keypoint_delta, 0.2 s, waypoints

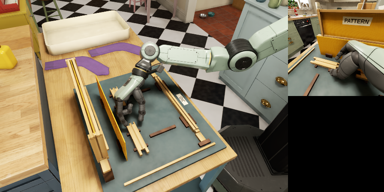R -38 594 437, 19 82 -54, -91 -5 -41, 25, tips 19 26 149, 19 87 150, 8 53 90, -14 48 79. Base. Camera 658, 0 73 69, 100 -1 0

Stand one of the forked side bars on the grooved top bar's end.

R494527495504502504496502500t500500500i501500500m499500500r500501500 B501500500
